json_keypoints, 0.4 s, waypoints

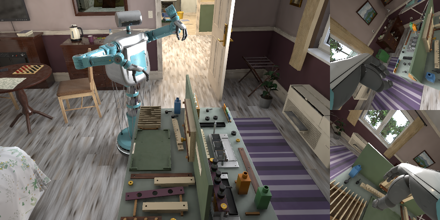R 418 -332 359, 18 10 -98, 85 49 21, 70, tips 15 4 124, 21 90 125, 4 89 125. L 502 83 569, 0 0 -100, -100 0 0, 18, tips 15 -30 124, 21 -63 125, 4 -63 125. Base. Camera 1395 -1477 1050, -47 70 -54, 83 55 -2
{"right": {"points": [395.9, -344.6, 475.9, 379.8, -354.1, 349.1, 456.0, -310.3, 368.0], "thumb": [15.0, 4.3, 124.2], "index": [21.2, 89.6, 125.4], "middle": [4.2, 89.0, 125.4]}, "left": {"points": [502.0, 83.0, 689.5, 483.0, 83.3, 569.5, 520.9, 83.2, 569.5], "thumb": [14.9, -30.2, 124.2], "index": [21.1, -62.8, 125.4], "middle": [4.2, -63.3, 125.2]}, "base": [0.0, 0.0, 0.000]}

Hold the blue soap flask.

{"right": {"points": [396.7, -344.7, 475.6, 380.4, -354.2, 348.9, 456.4, -310.5, 367.6], "thumb": [15.2, 4.3, 124.2], "index": [21.1, 88.9, 124.9], "middle": [4.1, 88.8, 125.3]}, "left": {"points": [502.6, 82.9, 689.2, 483.7, 83.0, 569.2, 521.5, 83.0, 569.2], "thumb": [14.9, -29.7, 124.0], "index": [21.1, -63.1, 125.5], "middle": [4.2, -62.9, 125.2]}, "base": [61.7, 114.7, -0.185]}
